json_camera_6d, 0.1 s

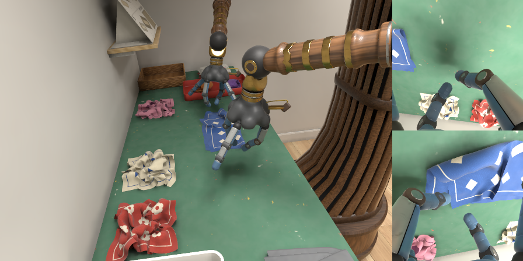R 80 -135 1260, -7 94 35, -65 23 -73, 40, tips 0 -30 179, 144 0 159, 0 30 179, -146 0 157. L 149 48 837, -3 78 62, 76 42 -49, 17, tips 0 8 178, 146 0 157, 0 -29 179, -146 0 157. Base. Camera 644, -10 -84 -52
{"right": {"position": [0.080, -0.135, 1.260], "rotation": [0.761, 0.273, -0.589, -0.646, 0.226, -0.729], "gripper": 0.040, "thumb": [0.000, -0.030, 0.179], "index": [0.144, 0.000, 0.159], "middle": [0.000, 0.030, 0.179], "ring": [-0.146, 0.000, 0.157]}, "left": {"position": [0.149, 0.048, 0.837], "rotation": [0.644, -0.461, 0.611, 0.764, 0.417, -0.492], "gripper": 0.017, "thumb": [0.000, 0.008, 0.178], "index": [0.146, 0.000, 0.157], "middle": [0.000, -0.029, 0.179], "ring": [-0.146, 0.000, 0.157]}, "base": [0.000, 0.000, 0.000]}

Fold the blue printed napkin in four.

{"right": {"position": [0.083, -0.134, 1.260], "rotation": [0.744, 0.283, -0.606, -0.666, 0.237, -0.707], "gripper": 0.040, "thumb": [0.000, -0.030, 0.179], "index": [0.147, -0.001, 0.157], "middle": [0.000, 0.030, 0.179], "ring": [-0.147, 0.000, 0.157]}, "left": {"position": [0.149, 0.048, 0.837], "rotation": [0.644, -0.461, 0.610, 0.764, 0.418, -0.491], "gripper": 0.017, "thumb": [0.000, 0.007, 0.178], "index": [0.146, 0.000, 0.157], "middle": [0.000, -0.030, 0.179], "ring": [-0.146, 0.000, 0.157]}, "base": [0.000, 0.000, 0.000]}
